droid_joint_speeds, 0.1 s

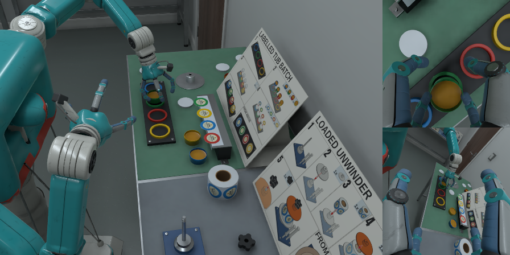R joints 47 27 8 125 102 -91 90, 358 -114 339, -1 95 -30, 98 -4 -17, 126, tips 0 -73 123, 72 0 123, 0 72 123, -72 0 123. L joints 77 89 -90 120 -97 48 -24, 440 348 61, 29 -18 -94, 22 -94 24, 75, tips 0 44 123, 43 0 123, 0 -44 123, -45 0 123. Torso joints 390. Base. Camera 573 -776 883, -1 75 -66, 100 3 2

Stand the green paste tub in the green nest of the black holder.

[0.00, 0.00, 0.00, 0.00, 0.00, 0.00, 0.00, 0.00, 0.000, 0.000, 0.000, 0.000, 0.000, 0.000, 0.000, 0.000, 0.000, 0.000, 0.000, 0.000, -0.08, -0.08, -0.03, -0.04, -0.12, -0.08, 0.06, 0.52, 0.000, 0.019, 0.000, 0.025, 0.000, 0.002, 0.000, -0.013, 0.003, -0.014, 0.000, 0.010, 0.000, 0.000, 0.000, 0.00]
